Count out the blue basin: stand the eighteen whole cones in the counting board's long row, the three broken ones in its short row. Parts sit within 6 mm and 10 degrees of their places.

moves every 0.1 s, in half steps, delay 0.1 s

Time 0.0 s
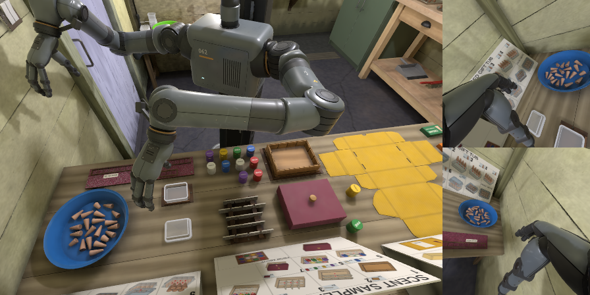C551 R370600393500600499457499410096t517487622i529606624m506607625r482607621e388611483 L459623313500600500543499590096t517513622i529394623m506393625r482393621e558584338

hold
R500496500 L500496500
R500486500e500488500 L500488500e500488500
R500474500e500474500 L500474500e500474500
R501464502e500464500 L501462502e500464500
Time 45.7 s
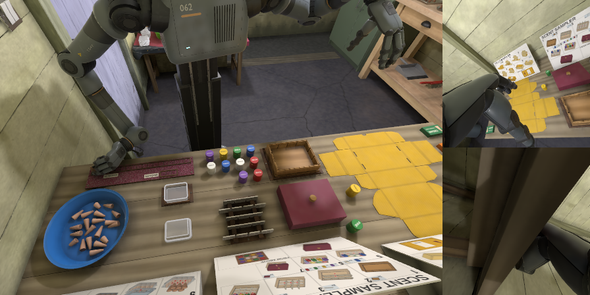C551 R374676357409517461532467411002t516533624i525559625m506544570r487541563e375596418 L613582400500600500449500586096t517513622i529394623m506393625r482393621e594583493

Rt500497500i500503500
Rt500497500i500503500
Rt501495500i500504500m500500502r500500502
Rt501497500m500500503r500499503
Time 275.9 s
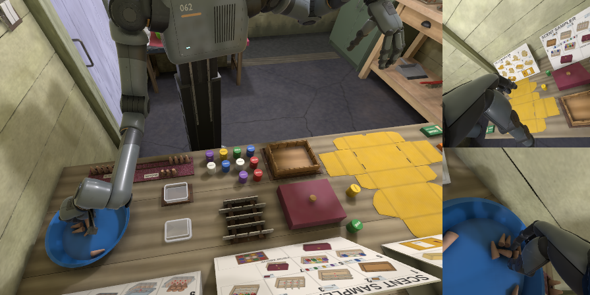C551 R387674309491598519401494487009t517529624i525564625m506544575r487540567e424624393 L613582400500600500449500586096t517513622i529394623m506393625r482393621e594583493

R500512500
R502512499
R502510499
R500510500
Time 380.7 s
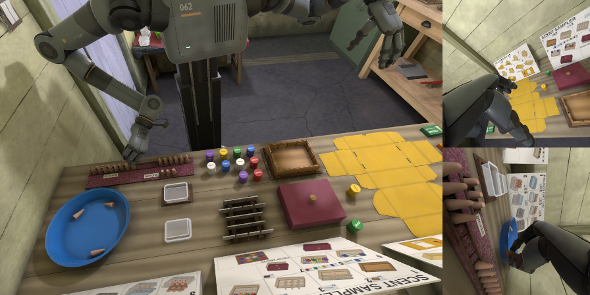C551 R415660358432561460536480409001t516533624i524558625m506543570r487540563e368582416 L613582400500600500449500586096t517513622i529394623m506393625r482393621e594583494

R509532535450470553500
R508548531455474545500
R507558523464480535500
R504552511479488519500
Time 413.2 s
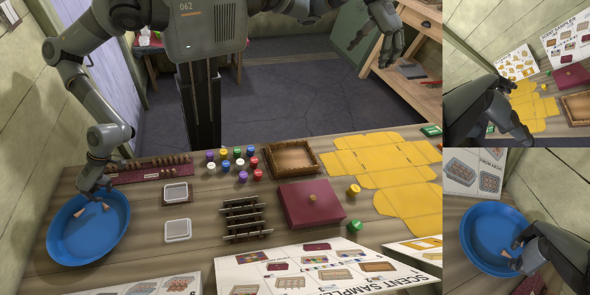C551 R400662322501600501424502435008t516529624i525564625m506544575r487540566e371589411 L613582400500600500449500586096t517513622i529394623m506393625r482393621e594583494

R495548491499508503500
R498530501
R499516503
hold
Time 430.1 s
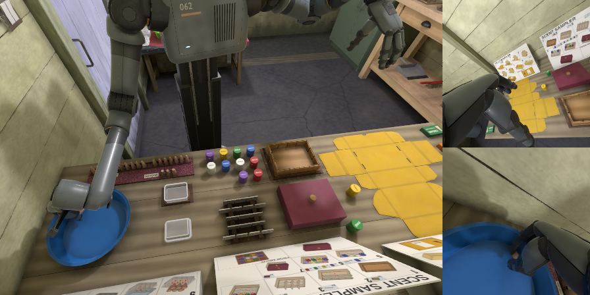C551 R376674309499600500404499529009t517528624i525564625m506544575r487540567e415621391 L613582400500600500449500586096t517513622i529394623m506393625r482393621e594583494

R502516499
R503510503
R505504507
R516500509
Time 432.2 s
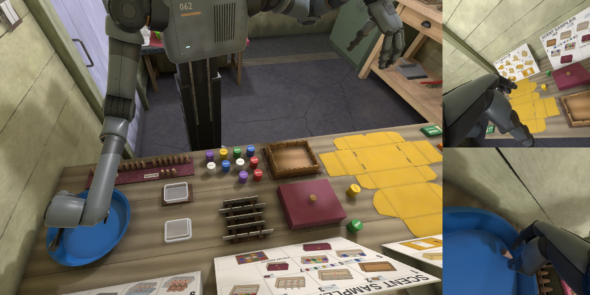C551 R379671315503594533407491536009t517528624i525564625m506544575r487540567e417616378 L613582399500600500449500586096t517513622i529394623m506393625r482393621e594583494

R495504504506502500500
hold
R500502500500500500500
R500502500
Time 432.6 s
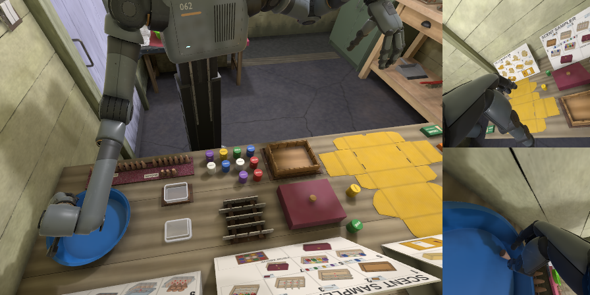C551 R378672316505592540408489537009t517528624i525564625m506544575r487540567e417613374 L613582400500600500449500586096t517513622i529394623m506393625r482393621e594583494

hold
hold
hold
R500502500
R502506499500502500500
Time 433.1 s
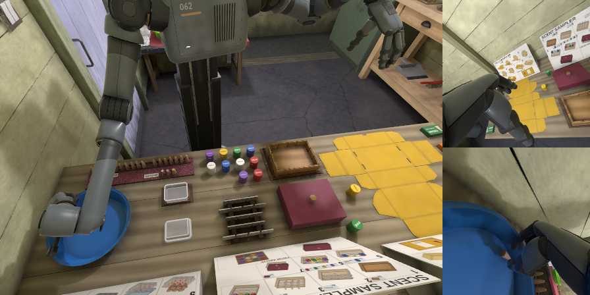C551 R378672316505591540408489537009t517528624i525564625m506544575r487540567e417613374 L613582400500600500449500586096t517513622i529394623m506393625r482393621e594583494

R504510499500504500500
R501510497500504500500
R499510498
R500510500
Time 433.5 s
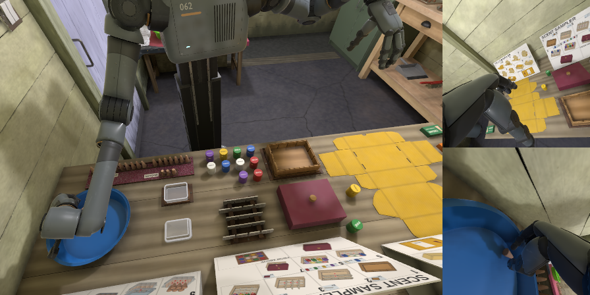C551 R378674316506591540409489540009t517528624i525564625m506544575r487540567e418613372 L613582400500600500449500586096t517513622i529394623m506393625r482393621e594583494

R501512502
R500512500
R500512500
R500510500
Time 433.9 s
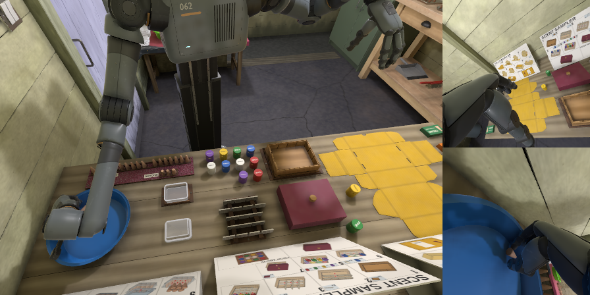C551 R378677316506591540409489540009t517528624i525564625m506544575r487540567e419612371 L613582400500600500449500586096t517513622i529394623m506393625r482393621e594583494

R500508500
R500500500
hold
hold
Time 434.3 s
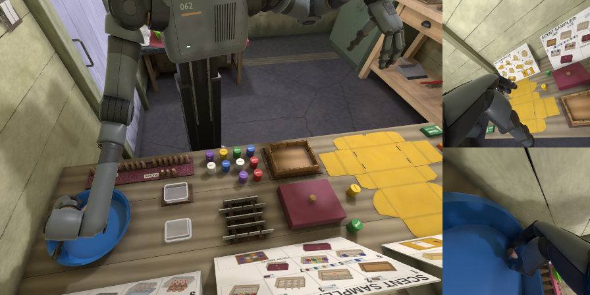C551 R378677316506591540409489540009t517529624i525564625m506544575r487540567e419612371 L613582400500600500449500586096t517513622i529394623m506393625r482393621e594583494

hold
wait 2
Rt500505500i499494500
R500498500t500506500
Ri499493500
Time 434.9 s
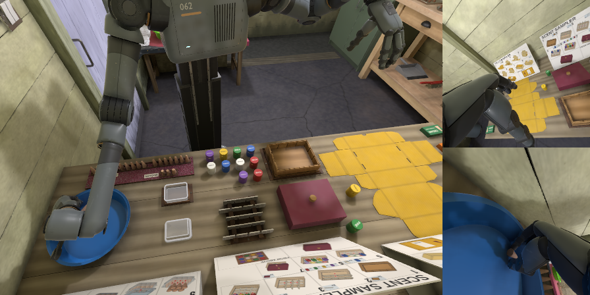C551 R378677316506591540409489540006t516530624i525562626m506544575r487540567e419612371 L613582400500600500449500586096t517513622i529394623m506393625r482393621e594583494

Rt500505500i499493500
Rt501503499i500495498
Rm500500498r500500498
Rm500500497
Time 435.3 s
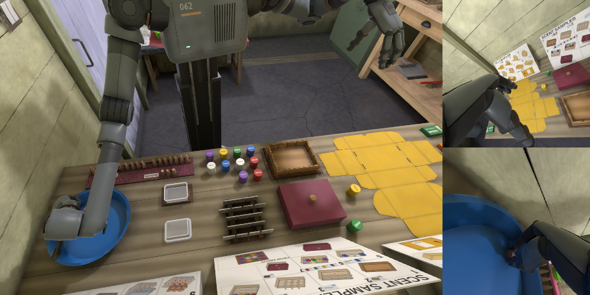C551 R378677316506591540409489540001t516533624i524558626m506544575r487540567e419612371 L613582400500600500449500586096t517513622i529394623m506393625r482393621e594583494

Ri500498499r500500498
hold
hold
Rm500500499r500501499
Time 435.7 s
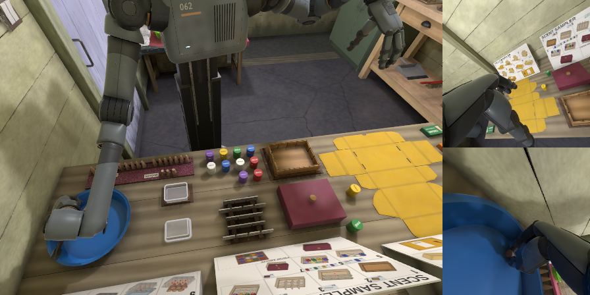C551 R378677316506591540409489540001t516533624i524558625m506544572r487540564e419612371 L613582400500600500449500586096t517513622i529394623m506393625r482393621e594583494

R502498499
R504498499500496500500
R507500497500490500500
R509500496500476500500
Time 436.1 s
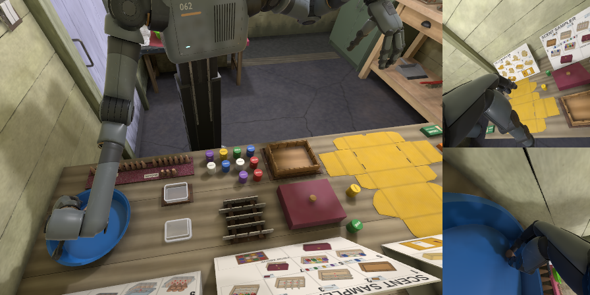C551 R379677315505591540408489537001t516533624i524558625m506544571r487541564e419612372 L613582400500600500449500586096t517513622i529394623m506393625r482393621e594583494

R509500496500460500500
R511500496499446498500
R512500498499438498500
R513500499500430500500
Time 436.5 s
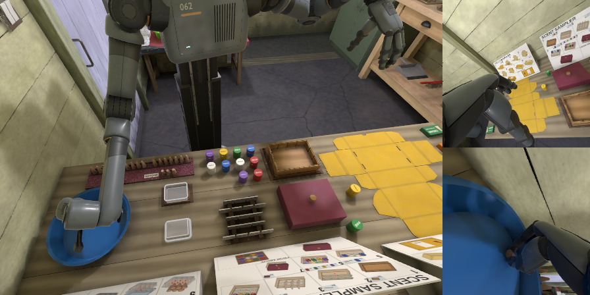C551 R381677314492591540401489505001t516533624i524558625m506544571r487541564e417617380 L613582400500600500449500586096t517513622i529394623m506393625r482393621e594583494

R512500498500426500500
R512500498500426500500
R510500498497430499500e443492571
R508502499497436499500e442486562
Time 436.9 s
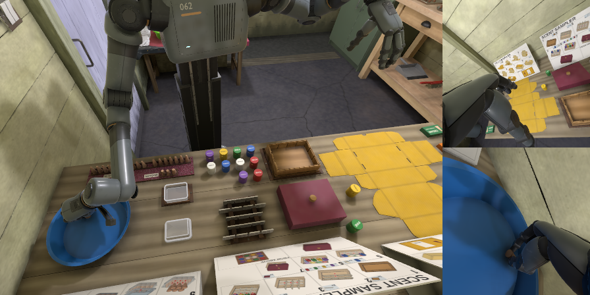C551 R383677313472591530413489452001t517533624i524558625m506544571r487541564e408620397 L613582400500600500449500586096t517513622i529394623m506393625r482393621e594583494

R506502500499446498500
R504502500500462500500
R504502499500476500500
R501502497499488498500
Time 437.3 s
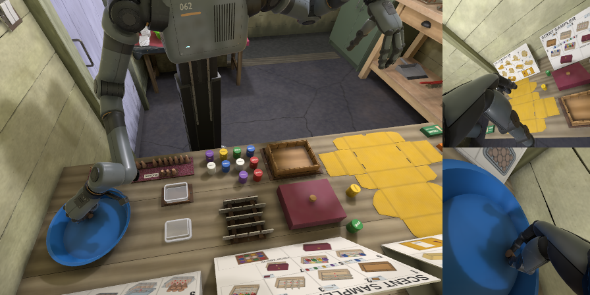C551 R384677313463591518436489424001t517533624i524558625m506544571r487541564e398617408 L613582400500600500449500586096t517513622i529394623m506393625r482393621e594583494

R500500500499496498500
R498500501
hold
hold
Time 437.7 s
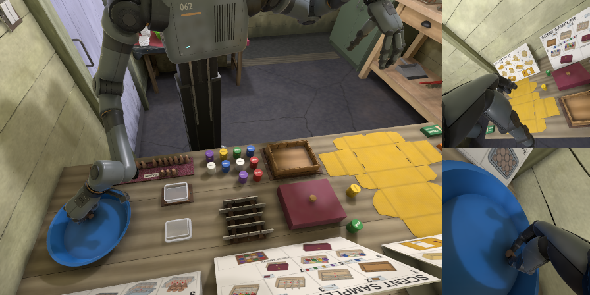C551 R384677312463591517439490422001t517533624i524558625m506544571r487541564e397616410 L613582400500600500449500586096t517513622i529394623m506393625r482393621e594583494

hold
Rt500501500i500499500
Rt501500500i500499500
Rt500499500i500501500
Rt500498500i500502500
Rt500498500i500503500
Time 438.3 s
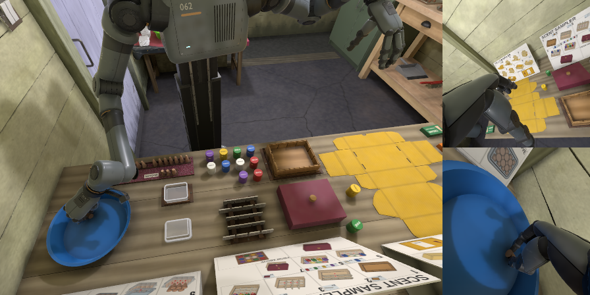C551 R384677312463591517439490422003t516532624i525559625m506544571r487541564e397616410 L613582400500600500449500586096t517513622i529394623m506393625r482393621e594583494

Rt500497500i500503500
Rt500497500i500504500m500500501r500500501
Rm500500503r500499502
hold
Ri500501500r500500502
Rm500500501
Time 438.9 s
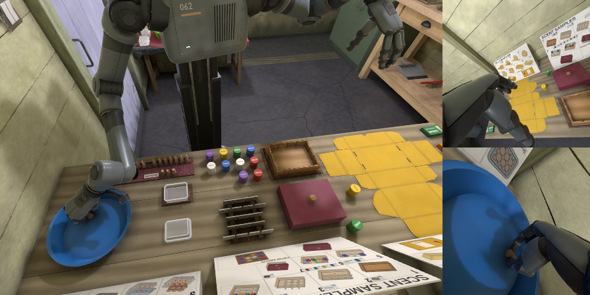C551 R384677312463591517439490422009t516528624i525564625m506544574r487540566e397616410 L613582400500600500449500586096t517513622i529394623m506393625r482393621e594583494

Rm500500501r500500501
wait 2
R500498500490496474500
R498496501480492448500
R496494501479494446500
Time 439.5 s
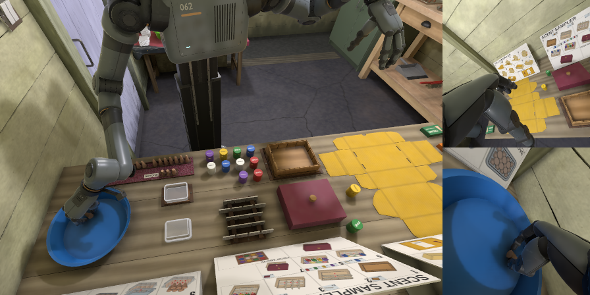C551 R385677312475596512439494421009t516528624i525564625m506544575r487540567e396616412 L613582399500600500449500586096t517513622i529394623m506393625r482393621e594583494

R498496501483496460500
R500498500490496478500
R501500497497498493500
hold
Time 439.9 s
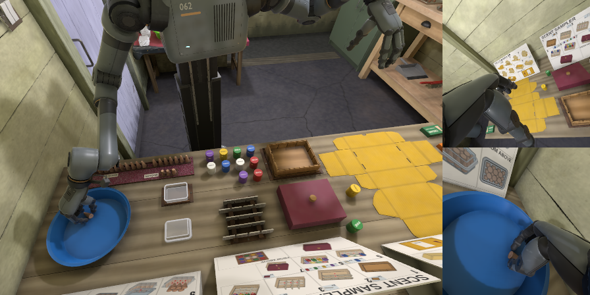C551 R385677312500600501441501419009t516528624i525564625m506544575r487540567e393614420 L612582400501600500449500586096t517513622i529394623m506393625r482393621e594583494

hold
hold
R501504502500502500500
R503508501502504499500
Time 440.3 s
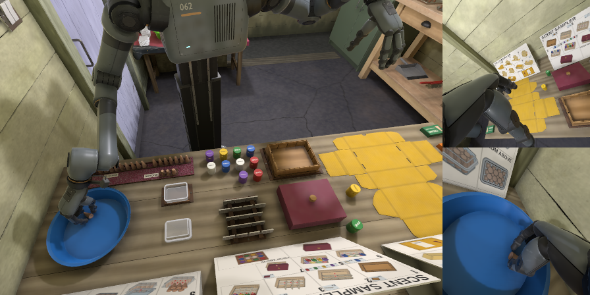C551 R385677312500600501441501419009t516528624i525564625m506544575r487540567e393614420 L613582400500600500449500586096t517513622i529394623m506393625r482393621e594583494

R504506499
hold
hold
hold
R498502501
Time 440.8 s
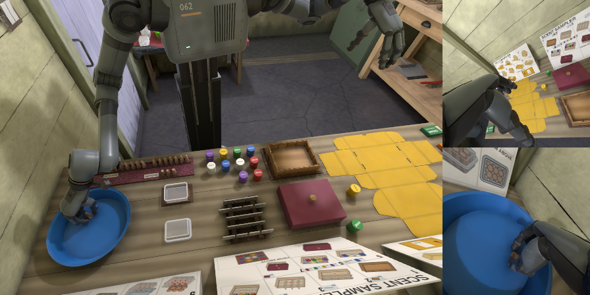C551 R386678311500600502440502420009t516528624i525564625m506544575r487540567e394614419 L613582400500600500449500586096t517513622i529394623m506393625r482393621e594583494

R498502501497498499500
hold
R501502502500500500500
Ri500501500
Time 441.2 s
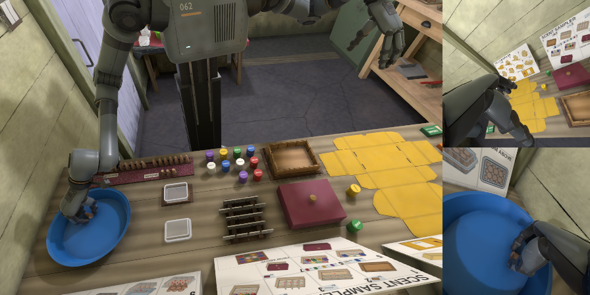C551 R386678312501600501440501420009t516528624i525564625m506544575r487540567e394614420 L613582400500600500449500586096t517513622i529394623m506393625r482393621e594583494

R500502500
hold
R498502501
R497500503
R497502503
hold
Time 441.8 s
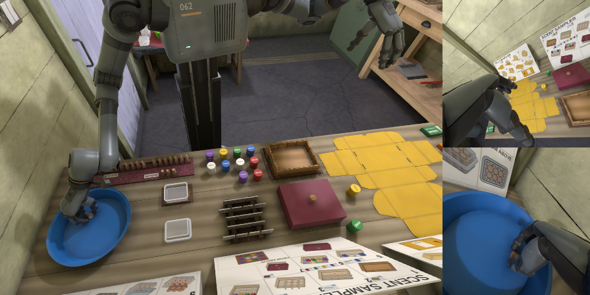C551 R386678312501600501440501420009t516528624i525564625m506544575r487540567e394614420 L613582400500600500449500586096t517513622i529394623m506393625r482393621e594583494

hold
Rt501504500i500498500
Rt500506500i499495500
hold
Rt500505500i499494500
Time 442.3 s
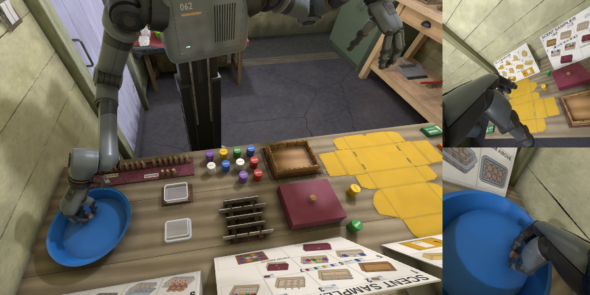C551 R385678312501600501440501420006t517531624i525563625m506544575r487540567e394614420 L613582400500600500449500586096t517513622i529394623m506393625r482393621e594583494

Rt501503499i500496499
Ri500496498m500500498r500500498
Rm500500497r500500497
R500502500t501504499
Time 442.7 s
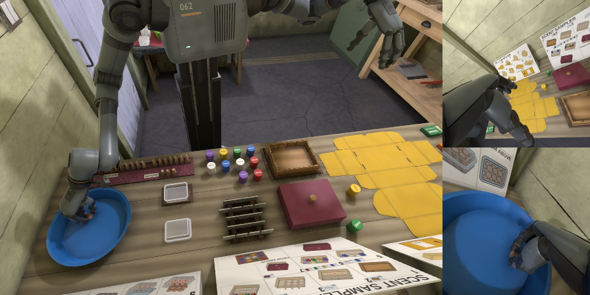C551 R385678312501600501440501420004t516532624i525561625m506544574r487540566e394614420 L613582400500600500449500586096t517513622i529394623m506393625r482393621e594583494

Ri500497499m500500497r500500498
hold
hold
R500496500
R500490500
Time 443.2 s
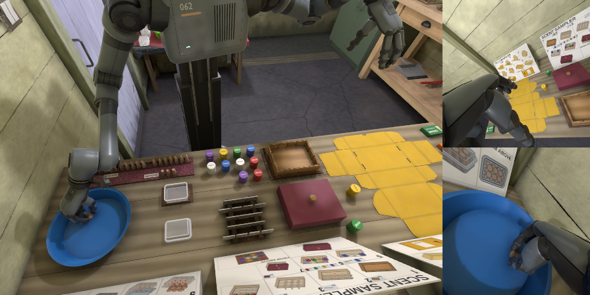C551 R385678312501600501440501420004t517532624i525561625m506544570r487540563e394614420 L613582400500600500449500586096t517513622i529394623m506393625r482393621e594583494

R500476500
R503462501
R515448516500494500500
R531442535500486500500
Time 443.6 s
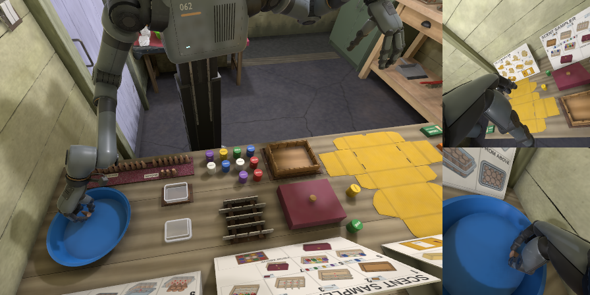C551 R386673312501600501440501420004t517532624i525561625m506544570r487540563e393613421 L613582400500600500449500586096t517513622i529394623m506393625r482393621e594583494

R555458560500476500500
R575480580500468500500e487470578
R585492590500464500500e490464581
R588500591500462500500e495462577
